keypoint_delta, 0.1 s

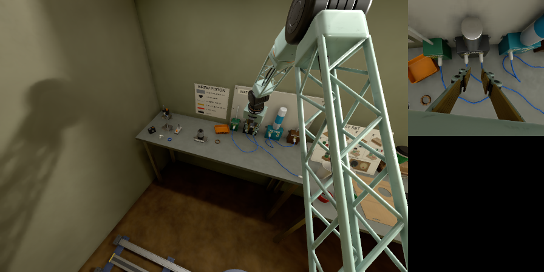R 340 723 817, 15 95 26, 85 1 -53, 35. Base. Camera 1588, 0 69 72, 100 0 0

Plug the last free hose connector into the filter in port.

R518496468515501497505499483 B500500500
